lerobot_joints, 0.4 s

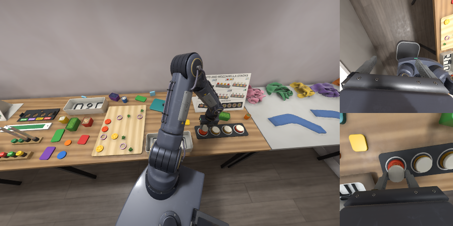R joints 87 26 -36 110 42 38 -80, -98 -541 834, 0 0 -100, -93 -36 0, 48. L joints 68 -13 66 81 -8 103 -5, 334 270 1249, 0 0 -100, 0 -100 0, 110. Torso joints 516. Base. Head -70 52. Camera -4 -72 1523, 21 -58 -79, -94 -34 0
{"right_j1.pos": 87.3, "right_j2.pos": 25.6, "right_j3.pos": -36.2, "right_j4.pos": 109.8, "right_j5.pos": 41.7, "right_j6.pos": 38.1, "right_j7.pos": -80.3, "right_grip.pos": 44, "left_j1.pos": 68.2, "left_j2.pos": -13.4, "left_j3.pos": 65.9, "left_j4.pos": 81.2, "left_j5.pos": -8.1, "left_j6.pos": 103.2, "left_j7.pos": -4.8, "left_grip.pos": 100, "t1.pos": 516.2, "forward.pos": 0.0, "left.pos": 0.0, "turn_left.pos": 0.0, "pan.pos": -70.1, "tilt.pos": 52.0}

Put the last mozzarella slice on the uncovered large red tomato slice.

{"right_j1.pos": 87.9, "right_j2.pos": 26.4, "right_j3.pos": -35.4, "right_j4.pos": 109.9, "right_j5.pos": 42.7, "right_j6.pos": 37.3, "right_j7.pos": -81.1, "right_grip.pos": 44, "left_j1.pos": 68.2, "left_j2.pos": -13.4, "left_j3.pos": 65.9, "left_j4.pos": 81.2, "left_j5.pos": -8.1, "left_j6.pos": 103.2, "left_j7.pos": -4.7, "left_grip.pos": 100, "t1.pos": 516.2, "forward.pos": 0.1, "left.pos": 0.0, "turn_left.pos": 0.0, "pan.pos": -70.0, "tilt.pos": 51.9}
